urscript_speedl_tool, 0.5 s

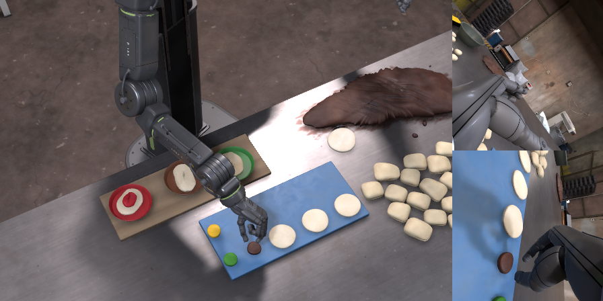R 47 1635 883, -6 85 -53, 99 0 -12, 8, tips 12 24 104, 13 54 105, 6 37 63, -8 34 55, -18 33 50. L 372 1269 1344, -44 -10 -89, -89 -10 45, 81, tips 13 10 103, 18 -89 104, 3 -89 105, -11 -90 102, -24 -88 86. Camera 1693, -1 82 57, 100 1 0

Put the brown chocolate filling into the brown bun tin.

speedl(in_tool([0.003, 0.002, 0.005, 0.00, 0.00, 0.00]), a=5) # right
rq_move(229) # right
set_thumb([0.000, 0.000, 0.000]) # right
set_index([0.000, 0.000, 0.000]) # right
set_middle([0.000, 0.000, 0.000]) # right
set_ring([0.000, 0.000, 0.000]) # right
set_little([0.000, 0.000, 0.000]) # right
speedl(in_tool([0.000, 0.000, 0.000, 0.00, 0.00, 0.00]), a=5) # left
rq_move(0) # left
set_thumb([0.000, 0.000, 0.000]) # left
set_index([0.000, 0.000, 0.000]) # left
set_middle([0.000, 0.000, 0.000]) # left
set_ring([0.000, 0.000, 0.000]) # left
set_little([0.000, 0.000, 0.000]) # left
